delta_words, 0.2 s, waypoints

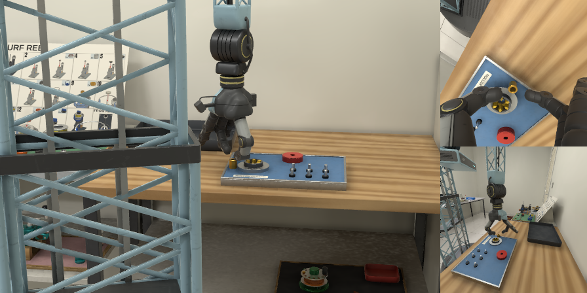R 29 529 1763, 1 100 0, -44 0 90, 40, tips 0 -33 158, 30 123 159, 0 31 160, -30 123 159. Camera 580, 0 28 96, 100 1 0

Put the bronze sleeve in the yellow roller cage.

R down 6 close 10t500506500i500502498m500495500r500502498
